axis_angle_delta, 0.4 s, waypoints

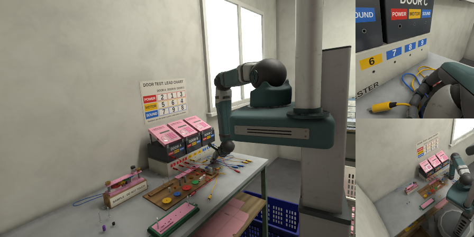R 470 -329 11, 60 7 -80, 17 -99 3, 0, tips 18 36 107, 20 49 107, 6 44 68. Camera -76 733 527, 58 -79 -18, -81 -57 -10

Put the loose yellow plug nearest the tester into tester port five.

position: -0.4 -0.2 -1.2; rotation: -0.19 -0.15 -0.97 0.3; thumb: 0.0 0.3 -0.2; index: 0.0 -0.3 -0.2; middle: 0.0 0.0 0.0
